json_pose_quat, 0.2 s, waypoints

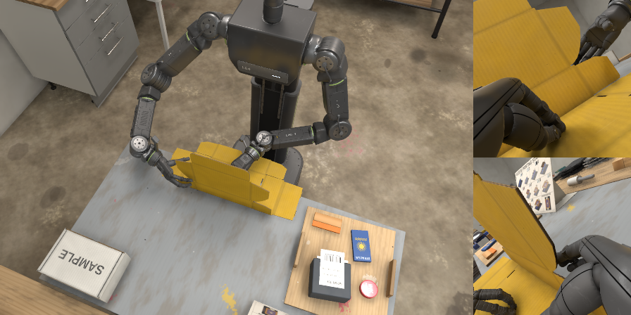R 501 -148 952, -49 80 -35, 87 48 -11, 81, tips 13 -11 103, 17 79 107, 3 90 105, -11 90 102, -24 88 86. L 431 -21 872, 62 -36 -70, -72 11 -69, 0, tips 10 -39 103, 18 -41 105, 2 -44 106, -10 -43 102, -24 -40 92. Base. Camera 1042 275 2109, -49 -20 -85, -37 93 -1
{"right": {"position": [0.501, -0.148, 0.952], "rotation": [0.511, -0.443, -0.693, -0.250], "gripper": 0.081, "thumb": [0.013, -0.011, 0.103], "index": [0.017, 0.079, 0.107], "middle": [0.003, 0.090, 0.105], "ring": [-0.011, 0.090, 0.102], "little": [-0.024, 0.088, 0.086]}, "left": {"position": [0.431, -0.021, 0.872], "rotation": [0.145, -0.562, 0.731, -0.359], "gripper": 0.000, "thumb": [0.010, -0.039, 0.103], "index": [0.018, -0.041, 0.105], "middle": [0.002, -0.044, 0.106], "ring": [-0.010, -0.043, 0.102], "little": [-0.024, -0.040, 0.092]}, "base": [0.000, 0.000, 0.000]}

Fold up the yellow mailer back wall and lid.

{"right": {"position": [0.517, -0.148, 0.958], "rotation": [0.569, -0.473, -0.625, -0.247], "thumb": [0.013, -0.010, 0.103], "index": [0.017, 0.080, 0.107], "middle": [0.004, 0.090, 0.105]}, "left": {"position": [0.432, -0.020, 0.863], "rotation": [0.139, -0.566, 0.732, -0.354], "thumb": [0.014, -0.042, 0.102], "index": [0.017, -0.035, 0.103], "middle": [0.003, -0.037, 0.104]}}
